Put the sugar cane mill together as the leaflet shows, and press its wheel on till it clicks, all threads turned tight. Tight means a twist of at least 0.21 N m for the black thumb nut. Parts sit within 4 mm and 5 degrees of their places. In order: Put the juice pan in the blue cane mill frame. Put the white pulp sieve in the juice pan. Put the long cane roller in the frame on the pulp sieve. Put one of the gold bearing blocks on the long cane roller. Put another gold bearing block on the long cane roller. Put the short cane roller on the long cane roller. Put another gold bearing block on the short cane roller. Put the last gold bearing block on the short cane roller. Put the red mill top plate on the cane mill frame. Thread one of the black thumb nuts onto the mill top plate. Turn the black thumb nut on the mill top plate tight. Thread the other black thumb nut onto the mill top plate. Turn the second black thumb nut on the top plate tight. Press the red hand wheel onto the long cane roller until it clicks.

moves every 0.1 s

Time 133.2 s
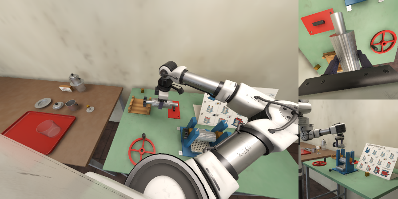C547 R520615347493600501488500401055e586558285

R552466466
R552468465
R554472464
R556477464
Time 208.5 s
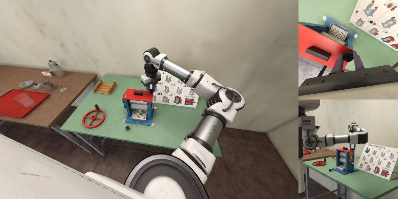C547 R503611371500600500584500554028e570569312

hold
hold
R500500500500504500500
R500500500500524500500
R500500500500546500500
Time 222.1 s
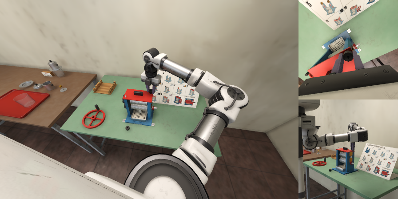C547 R503611371500600501590500456028e570565311

R500500500500558501500
R500500500501558501500
R500500500501558501500
R500500500501558501500
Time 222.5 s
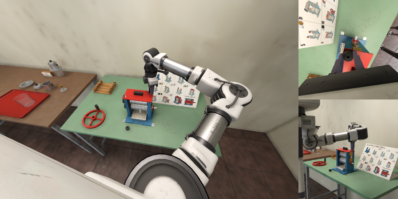C547 R503611371501600500520500402028e570561310

R500499500501558501500
R500499500501558501500
R500499500501558500500
R500499500501559500500
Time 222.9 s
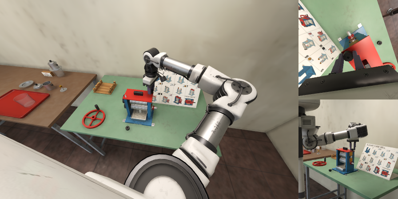C547 R503611371500600500443500418028e570557309

R500499500501559500500
R500499500501558500500
R500499500501558500500
R500499500501558500500
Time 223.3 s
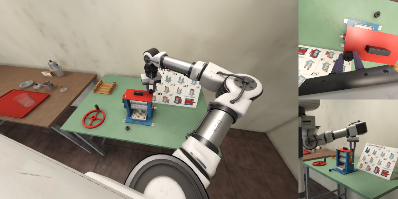C547 R503611371500600500401500485028e569552308

R500499500500558500500
R500499500500556500500
R500499500500544500500e499494498
R500499500500531500500e502507501
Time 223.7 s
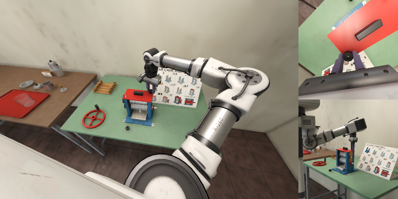C547 R503611371500600500417500556028e568547307

R500499500500523500500
R500499500500521500500
R500499500500514500500
hold
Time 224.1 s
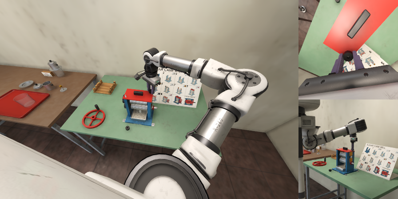C547 R503611371500600500435500576028e568548308

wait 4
R500498500
hold
hold
R500498500500506500500
R500498500501512500500
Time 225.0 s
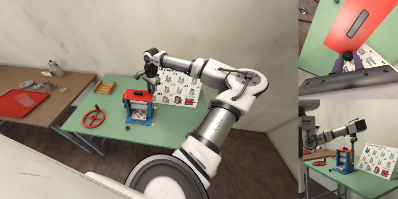C547 R503611371500600500438500578028e568548307

R500498500501516500500
R500498500500515500500
R500498500500510500500
hold
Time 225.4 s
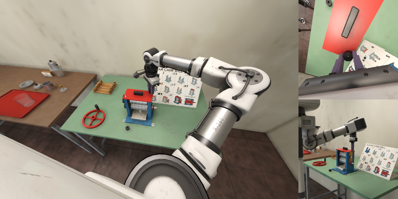C547 R503611371500600500452500588027e567546307

hold
R500498500500502500518
hold
hold
hold
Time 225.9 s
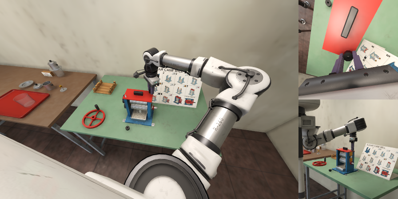C547 R503611371500600501454500589034e567546307

hold
hold
hold
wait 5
R500501500
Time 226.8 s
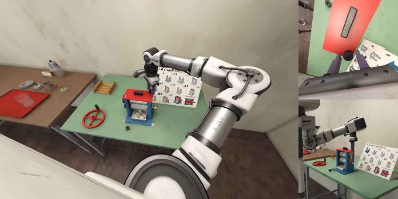C547 R503611371500600500455500589045e567546307

hold
R500501500
hold
hold
R500487500e502503500
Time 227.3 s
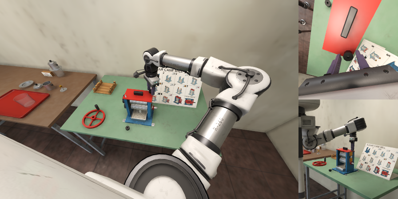C547 R503611371500600500455500589045e567546307

R498475499500498500500e503508501
R493470494500494500500e501504501
R487475487500488500500
R476483478500479500500
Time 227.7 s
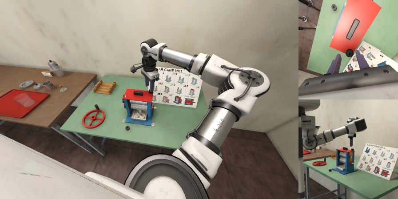C547 R499600367500600501444499583045e568547307

R467493471499471500500
R460500465499465500500
R458503463500462500500
R459509463500460500500
